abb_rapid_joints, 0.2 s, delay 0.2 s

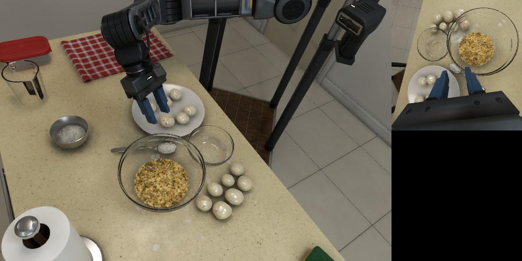R joints 77 80 -69 88 -77 97 -54, 807 -280 166, 15 42 -89, 93 -38 -2, 40. Torso joints 322. Camera 1264 -128 717, -62 -6 -78, -24 96 12
MoveAbsJ [76.9,80.5,-69.0,88.4,-77.4,96.5,-54.3], vmax, fine, tool0;
g_MoveTo 39.9;
Set_torso [322.3];

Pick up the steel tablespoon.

MoveAbsJ [71.9,81.8,-71.3,72.6,-74.2,102.4,-80.8], vmax, fine, tool0;
